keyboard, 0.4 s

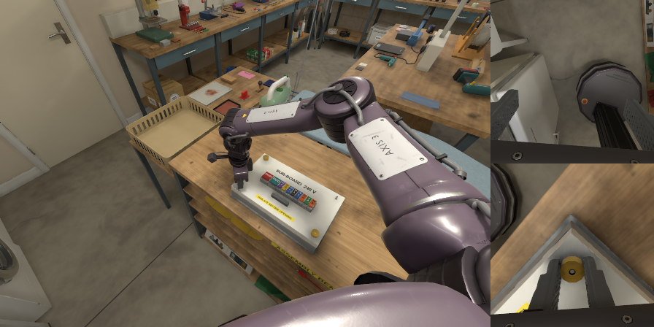R -19 645 469, 1 100 0, -16 0 99, 23. L -512 376 62, 0 100 0, 84 0 55, 110. Base. Head -21 49. Camera 1596, 0 75 66, 100 0 0

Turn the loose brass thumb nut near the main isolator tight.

R> i1 e48 x8
